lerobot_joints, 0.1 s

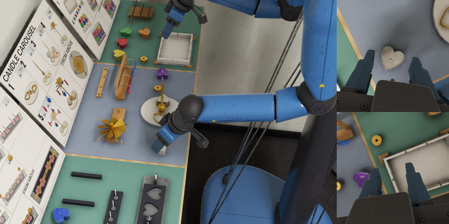R joints 11 -12 111 0 -76 1, 439 -284 954, 38 -8 -92, -19 -98 0, 40. L joints 2 -17 99 16 -62 -41, 395 171 866, 35 -23 -91, -55 -83 0, 56. Torso joints 845. Base. Camera 296 1131 1954, 6 -71 -70, -99 -12 3
{"right_j1.pos": 10.6, "right_j2.pos": -12.3, "right_j3.pos": 111.2, "right_j4.pos": -0.3, "right_j5.pos": -75.9, "right_j6.pos": 0.5, "right_grip.pos": 43, "left_j1.pos": 1.8, "left_j2.pos": -17.4, "left_j3.pos": 98.9, "left_j4.pos": 16.2, "left_j5.pos": -61.6, "left_j6.pos": -40.5, "left_grip.pos": 60, "t1.pos": 845.0, "forward.pos": 0.0, "left.pos": 0.0, "turn_left.pos": 0.0}

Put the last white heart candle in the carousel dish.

{"right_j1.pos": 10.6, "right_j2.pos": -12.4, "right_j3.pos": 111.3, "right_j4.pos": -0.3, "right_j5.pos": -75.9, "right_j6.pos": 0.5, "right_grip.pos": 43, "left_j1.pos": 0.9, "left_j2.pos": -16.2, "left_j3.pos": 95.5, "left_j4.pos": 16.2, "left_j5.pos": -59.2, "left_j6.pos": -40.2, "left_grip.pos": 60, "t1.pos": 845.0, "forward.pos": -0.1, "left.pos": 0.1, "turn_left.pos": 0.0}
